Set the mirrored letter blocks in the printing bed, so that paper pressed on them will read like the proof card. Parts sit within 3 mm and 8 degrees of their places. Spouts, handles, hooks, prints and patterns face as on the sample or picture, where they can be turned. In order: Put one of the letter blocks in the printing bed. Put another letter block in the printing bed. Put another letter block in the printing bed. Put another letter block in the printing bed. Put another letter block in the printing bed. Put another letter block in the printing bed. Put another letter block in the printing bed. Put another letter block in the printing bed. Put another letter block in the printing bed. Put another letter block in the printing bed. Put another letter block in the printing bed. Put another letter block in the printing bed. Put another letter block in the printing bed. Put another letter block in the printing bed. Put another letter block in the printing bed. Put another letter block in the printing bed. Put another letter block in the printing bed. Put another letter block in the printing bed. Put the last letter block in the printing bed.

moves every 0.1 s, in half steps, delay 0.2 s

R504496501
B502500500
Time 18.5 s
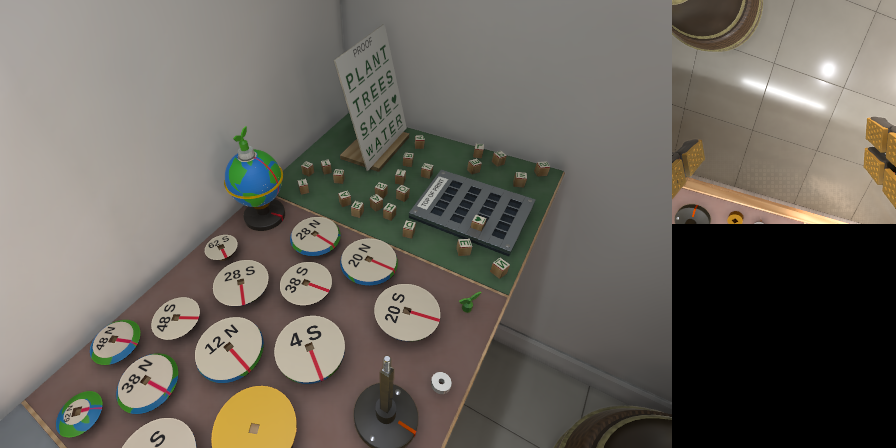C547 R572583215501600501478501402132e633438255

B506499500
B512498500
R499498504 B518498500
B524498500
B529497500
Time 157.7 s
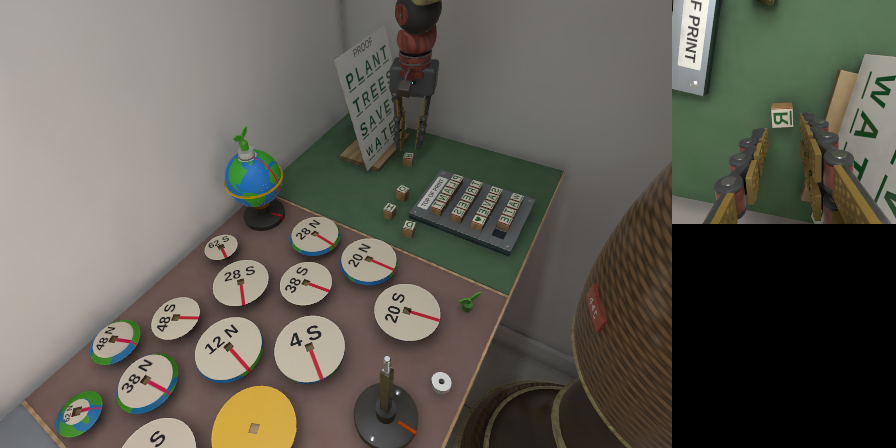C547 R532640439500600499405501531029e568489383

R501516498
R503506497
R503498499
hold
R501496498
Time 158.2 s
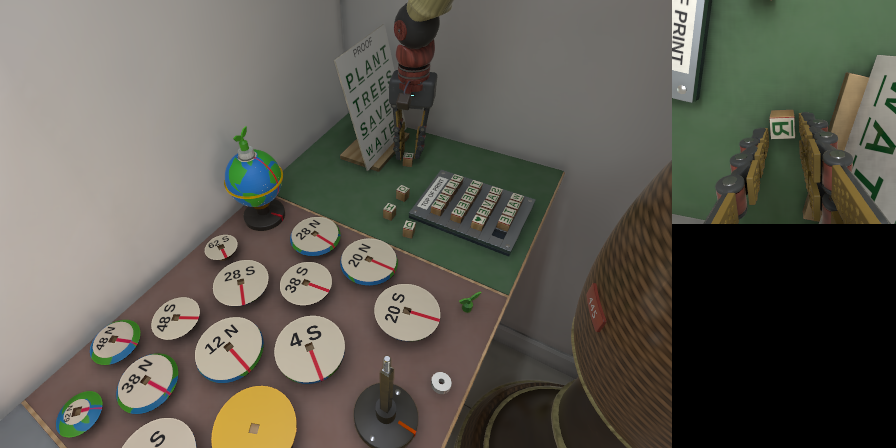C547 R532645439501600499405501531022e567493385

hold
R501496498500500500492
hold
hold
R501476496
R501456496502498501500
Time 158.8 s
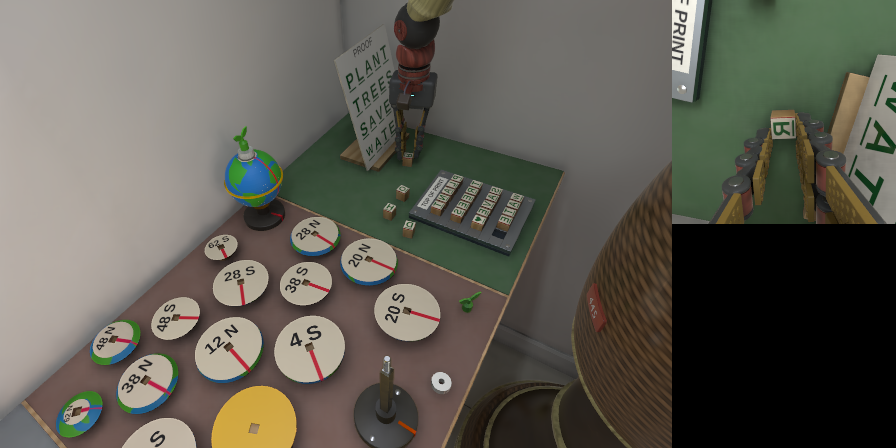C547 R532645439501600499405501531021e567493385

R506442489502490501500
R513446475500476500500
R522454457498450499500
R529466440499428497500
R536480426501416498500
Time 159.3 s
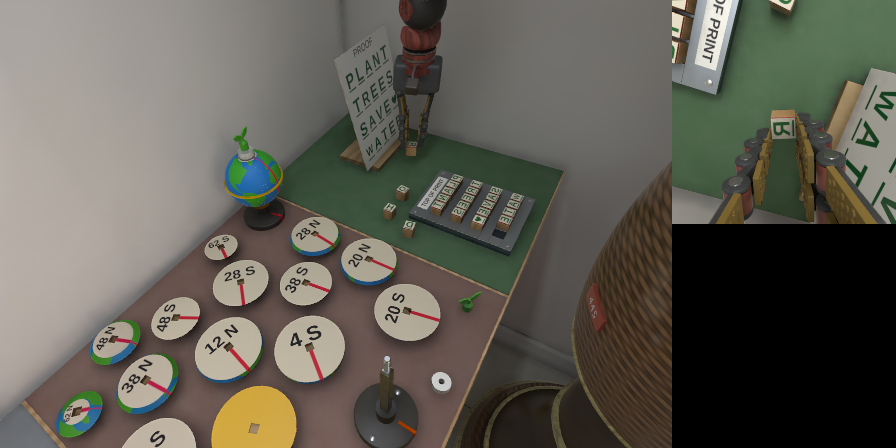C547 R534633435500600500401500512021e570482379

R537488422500410500500
R541494419498406499500
R540496421498404499500
R540498421500406500500
R538498420500406500500
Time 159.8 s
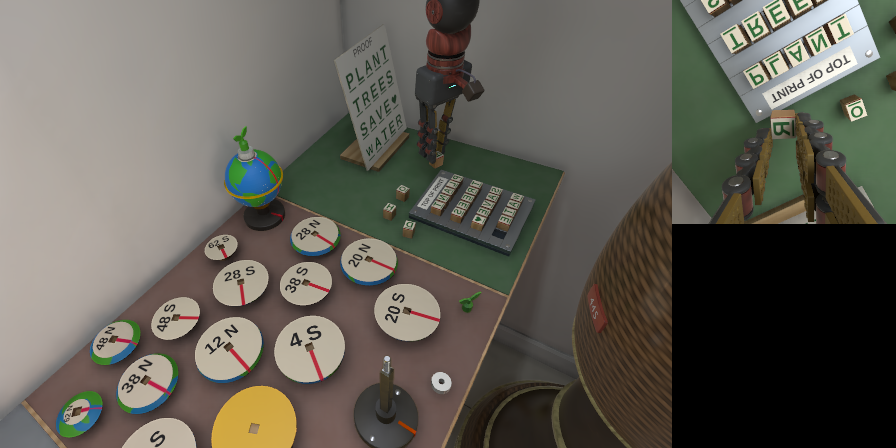C547 R545631413500600500429500430021e574472370

R538498420499406497500
R540496421499406497500e512484468
R540498421498406499500e514484467
R538498420500406500500e512486466
R537498422500404500500
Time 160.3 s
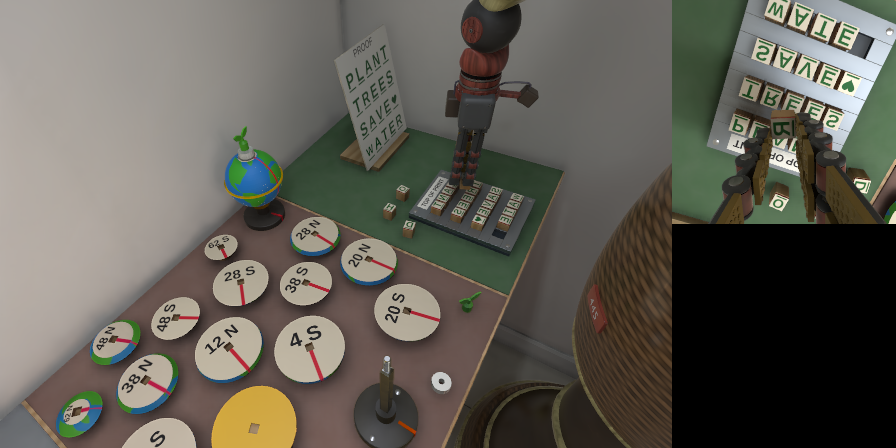C547 R554631393500600500506500400021e578466361

R537500422499406497500
R539504425499410497500
R534508431498418499500
R526512448498440499500
R516512468500462500500
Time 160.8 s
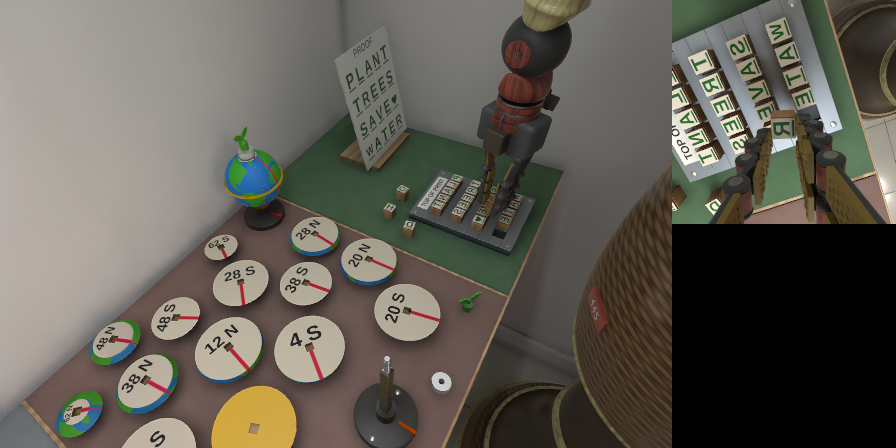C547 R563633374501600499575499434021e580462353

R507506486500482500500
R505502493
hold
R503496499500500500500
R501498498
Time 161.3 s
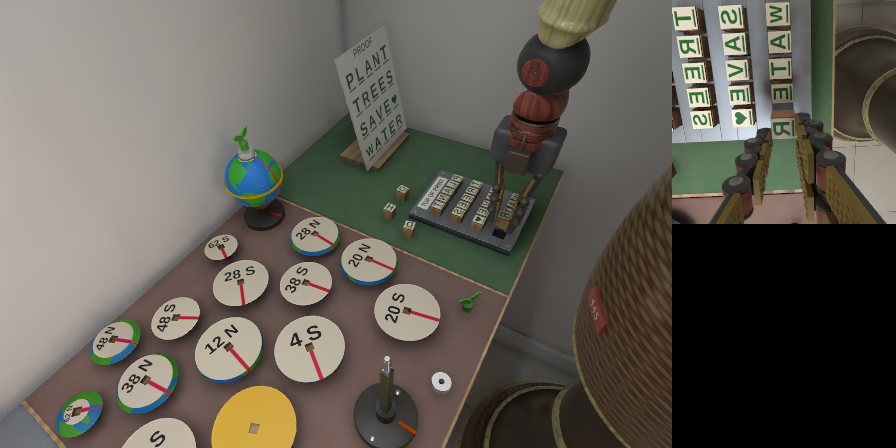C547 R565634371501600500582499443021e579463353

R501510498
R503522499502500501500
R503526499
R503522499
R501518498
R503514497500500500510
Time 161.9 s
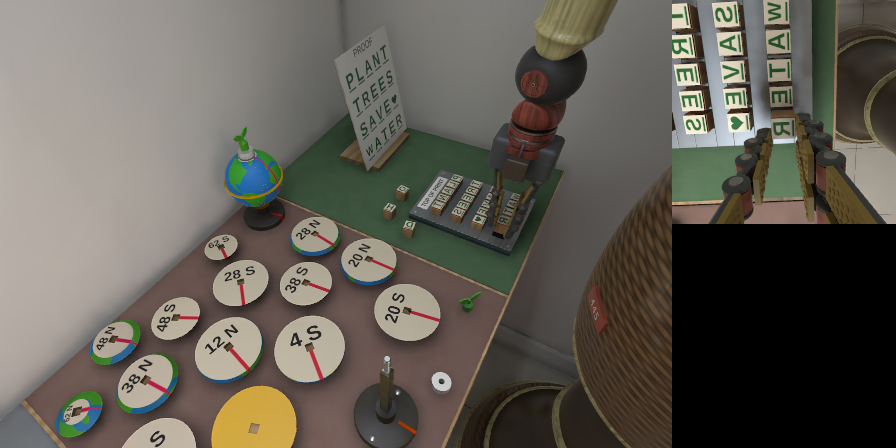C547 R565640372501600500582499443021e577468355

R501510498500500500507
R501506498
hold
hold
hold
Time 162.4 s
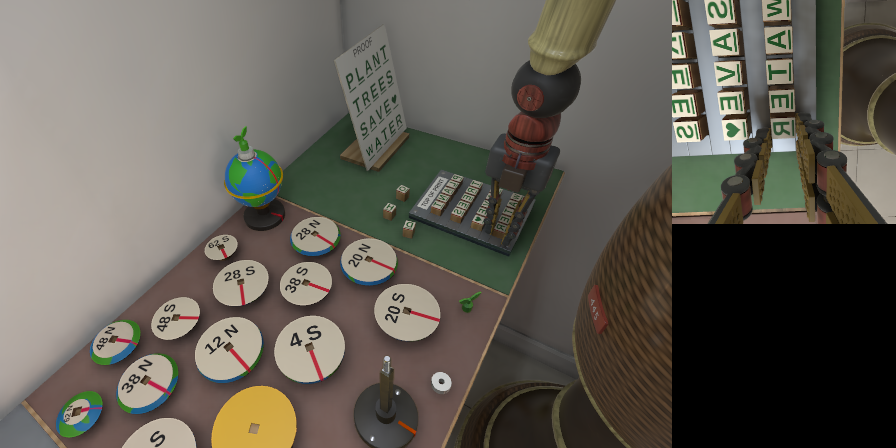C547 R565643372501600500582499443028e576471357

hold
hold
R503476499
R503456499
R505442508
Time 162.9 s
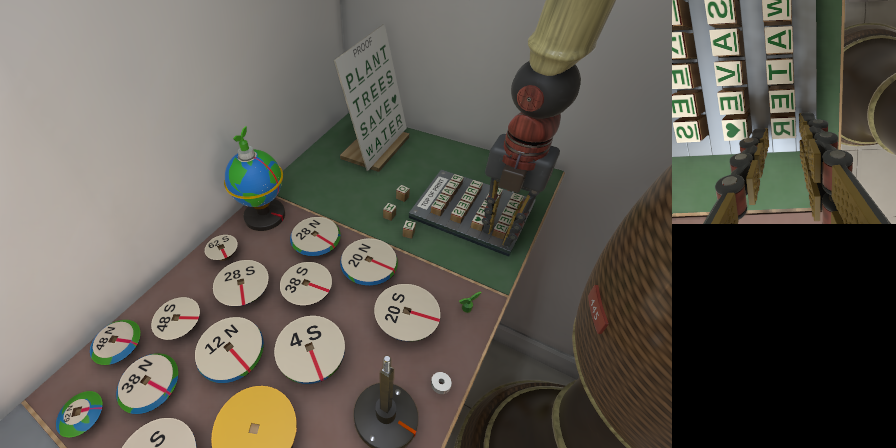C547 R565641371501600500582499443028e577469356

R511442517500500500540
R514442542500500500540
R523446560500500500540
R529450572500500500540
R529452577500500500540
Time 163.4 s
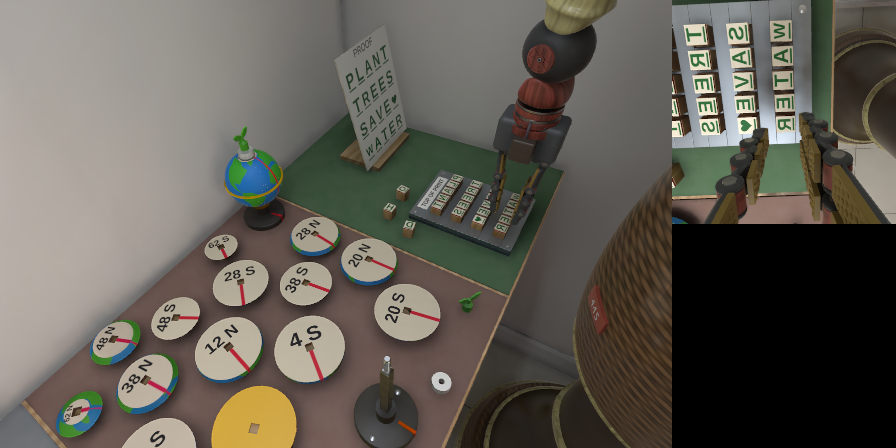C547 R567628378500600500583500444028e585458354

R528456579500500500540
R529460577501500498540
R529466572501500498540
R527470565501500498540
R521476546501500498540
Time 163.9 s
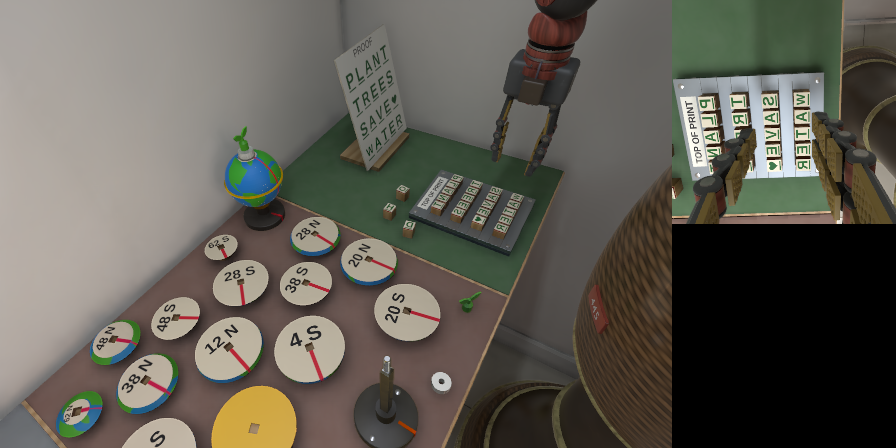C547 R575617400500600500583500444065e594453358

R512480530503500499540
R507490511503500499540
R502494501502500501540
R501496498500500500532
hold
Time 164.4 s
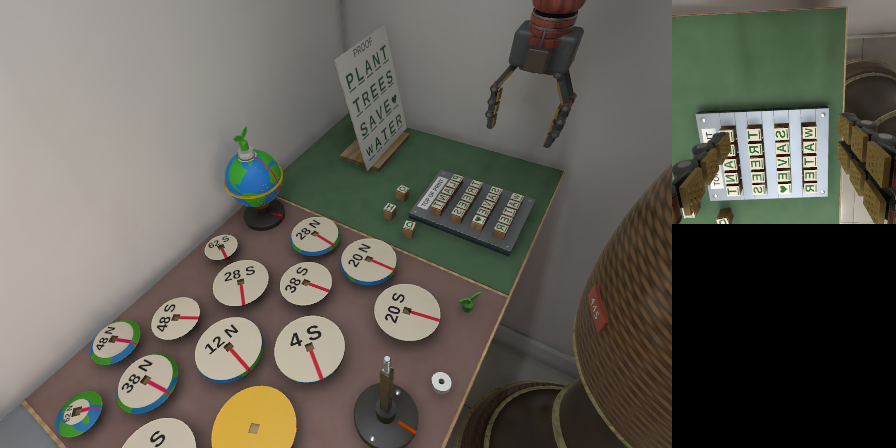C547 R578613407500600500583500444109e596453360

R501498498
hold
hold
hold
hold
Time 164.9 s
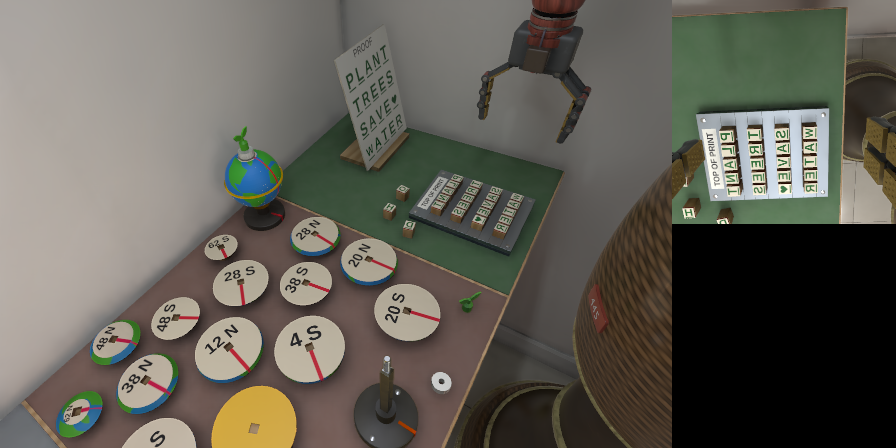C547 R578613407501600500583499444132e596453360

R501498496
hold
hold
hold
hold
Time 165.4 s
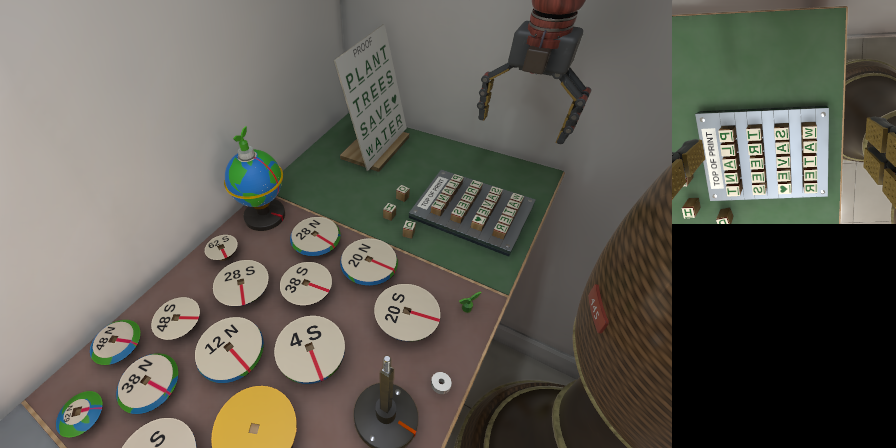C547 R578614407501600500583500444132e596453360

hold
hold
hold
hold
hold
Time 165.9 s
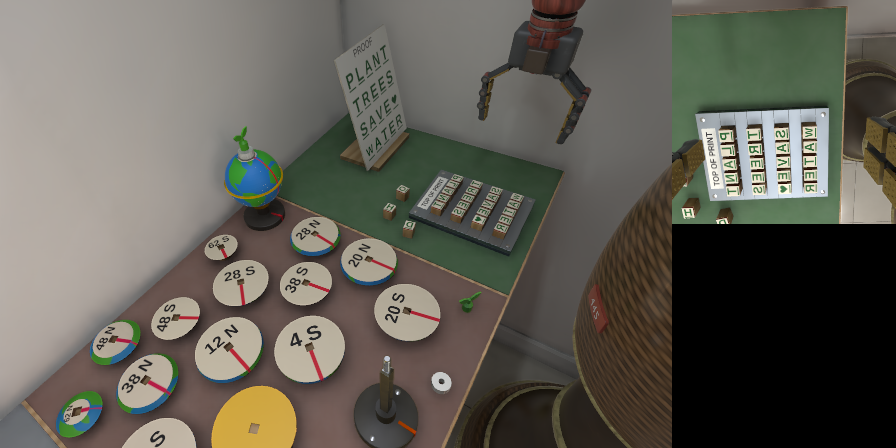C547 R578614407501600500583500444132e596453360

done
